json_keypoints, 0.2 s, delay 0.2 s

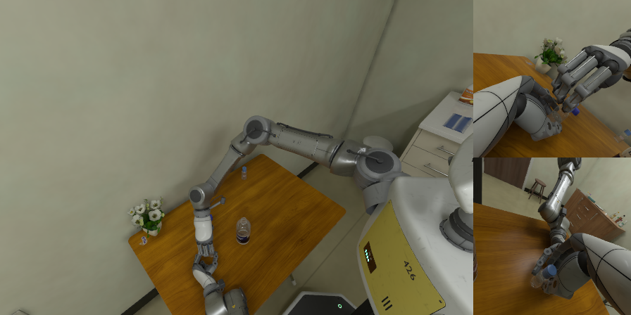R 592 -231 79, -3 1 -100, -12 99 1, 32, tips 15 27 134, 25 74 135, 6 75 135, -11 75 131. L 594 -224 32, -21 -95 -25, -98 22 0, 21, tips 15 -28 135, 26 -66 136, 8 -66 136, -12 -47 60. Camera 456 247 1017, 4 -74 -67, -100 -5 0
{"right": {"points": [595.9, -232.8, 199.3, 595.5, -257.1, 79.0, 589.3, -205.8, 79.8], "thumb": [14.6, 26.7, 134.5], "index": [24.8, 74.1, 135.1], "middle": [6.4, 75.0, 135.3], "ring": [-11.1, 75.3, 130.8]}, "left": {"points": [620.0, -110.7, 61.2, 574.1, -219.5, 31.5, 614.5, -228.7, 31.6], "thumb": [14.9, -28.4, 134.5], "index": [25.6, -66.0, 136.1], "middle": [7.6, -66.1, 135.6], "ring": [-11.5, -46.9, 60.2]}}

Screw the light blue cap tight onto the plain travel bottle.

{"right": {"points": [596.1, -232.6, 199.4, 595.6, -256.2, 79.1, 589.6, -206.6, 79.8], "thumb": [15.3, 29.2, 134.5], "index": [24.8, 72.6, 135.1], "middle": [6.4, 73.4, 135.3], "ring": [-11.1, 74.3, 130.8]}, "left": {"points": [619.9, -110.7, 60.7, 581.3, -221.1, 31.1, 607.1, -227.0, 31.1], "thumb": [17.9, -55.4, 126.6], "index": [23.3, -52.1, 131.1], "middle": [6.2, -52.9, 130.1], "ring": [-11.0, -46.2, 60.3]}}
